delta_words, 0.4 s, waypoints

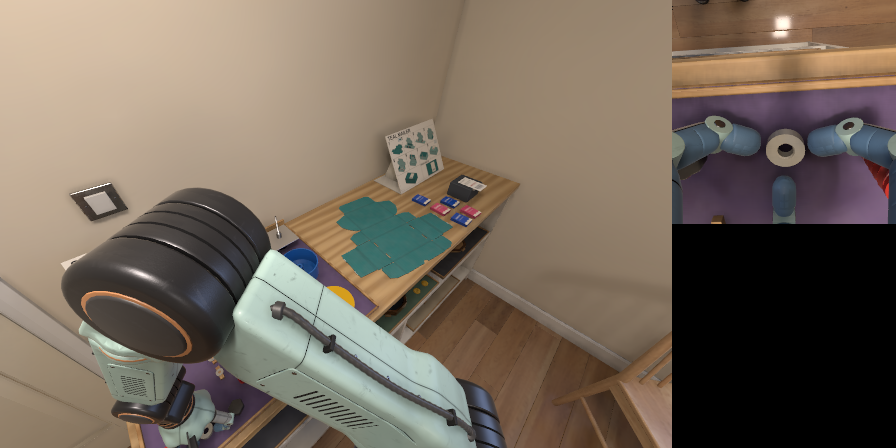R -287 703 136, 1 100 0, -99 1 -14, 38, tips 0 -27 133, 23 14 133, -23 14 133. Base. Camera 1571, 0 64 77, 100 0 0

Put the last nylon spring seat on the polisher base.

R down 10 tipaway 0 open 1t500500500i501500499m500499499 B500500500
